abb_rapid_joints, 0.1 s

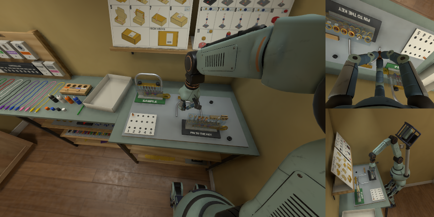R joints -18 8 107 -2 57 -59, 406 135 215, 1 1 -100, 20 98 1, 7, tips 0 -12 145, 10 6 145, -10 6 145. Torso joints 274. Base. Camera 46 217 665, 60 6 -80, 10 -100 0
MoveAbsJ [-18.3,7.9,107.0,-2.4,56.7,-58.9], vmax, fine, tool0;
g_MoveTo 6.7;
Set_thumb [0.0,-11.6,145.2];
Set_index [9.6,5.5,145.4];
Set_middle [-9.9,5.6,145.3];
Set_torso [273.7];
Set_base [0.0,0.0,0.0];

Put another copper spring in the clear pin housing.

MoveAbsJ [-10.4,4.9,110.7,-1.6,56.1,-67.2], vmax, fine, tool0;
g_MoveTo 0.0;
Set_thumb [0.0,-2.7,140.3];
Set_index [-3.3,-1.8,137.4];
Set_middle [3.0,-1.6,137.3];
Set_base [0.0,0.1,0.0];
